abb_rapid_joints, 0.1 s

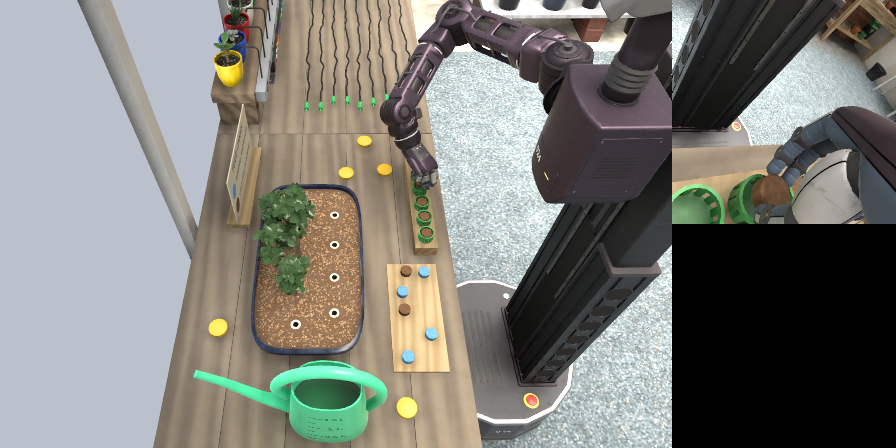R joints 76 61 -109 112 112 -63 -97, 309 -183 80, 0 0 -100, -70 71 0, 21, tips 13 20 105, 20 54 105, 5 54 106, -9 35 49, -19 35 44. Torso joints 721. Base. Camera 533 683 1060, 0 -60 -80, -100 1 -1
MoveAbsJ [76.2,60.9,-109.2,111.9,111.9,-62.6,-97.0], vmax, fine, tool0;
g_MoveTo 21.0;
Set_thumb [12.8,20.4,104.6];
Set_index [20.2,53.8,104.8];
Set_middle [5.1,54.3,105.6];
Set_ring [-8.5,35.2,48.5];
Set_little [-18.5,34.8,43.8];
Set_torso [720.8];
Set_base [0.0,0.0,0.0];

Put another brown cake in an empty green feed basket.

MoveAbsJ [75.0,60.3,-109.4,110.8,111.5,-62.0,-98.0], vmax, fine, tool0;
g_MoveTo 6.4;
Set_thumb [12.8,29.4,102.9];
Set_index [19.5,51.6,104.4];
Set_middle [5.0,48.4,103.6];
Set_ring [-8.6,35.6,49.2];
Set_little [-18.1,34.4,44.2];
Set_base [0.0,0.2,0.0];
